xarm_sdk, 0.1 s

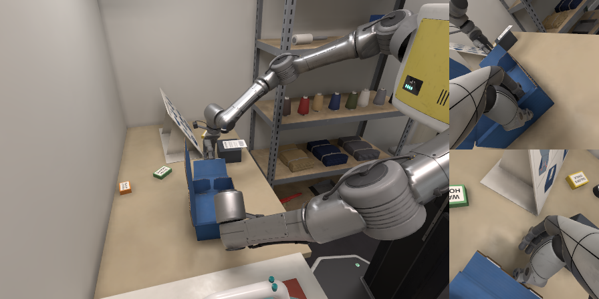R 705 -371 61, -1 48 -87, 18 -86 -48, 37, tips 14 24 134, 25 77 135, 7 77 135, -11 78 132. L 643 15 51, 8 -4 -100, 7 100 -4, 3, tips 17 -40 133, 24 -60 136, 5 -58 134, -11 -56 132. Base. Camera 691 598 700, -5 -86 -51, -100 6 0
right.set_servo_cartesian([705.2, -370.6, 60.9, -151.4, -4.7, 9.1])
right.set_gripper_position(299)
right.move_thumb(14.3, 24.4, 134.0)
right.move_index(24.9, 76.9, 135.5)
right.move_middle(6.7, 77.4, 135.2)
right.move_ring(-11.2, 78.2, 131.6)
left.set_servo_cartesian([643.0, 15.2, 51.0, -177.8, 4.5, 176.2])
left.set_gripper_position(25)
left.move_thumb(16.8, -39.7, 133.4)
left.move_index(24.4, -60.0, 136.1)
left.move_middle(5.4, -58.1, 133.9)
left.move_ring(-11.2, -55.6, 131.5)
base.move(0.0, 0.0, 0.0)

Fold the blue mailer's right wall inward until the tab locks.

right.set_servo_cartesian([705.2, -367.4, 66.6, -151.2, -5.3, 9.2])
right.set_gripper_position(320)
right.move_thumb(13.5, 21.8, 134.1)
right.move_index(24.9, 77.1, 135.5)
right.move_middle(6.2, 77.7, 135.7)
left.set_servo_cartesian([643.2, 11.1, 43.9, -180.2, 3.8, 176.5])
left.set_gripper_position(0)
left.move_thumb(20.9, -77.2, 114.3)
left.move_index(20.0, -34.7, 123.8)
left.move_middle(5.4, -48.2, 128.7)
left.move_ring(-11.3, -49.7, 128.5)
base.move(0.0, 0.1, 0.0)
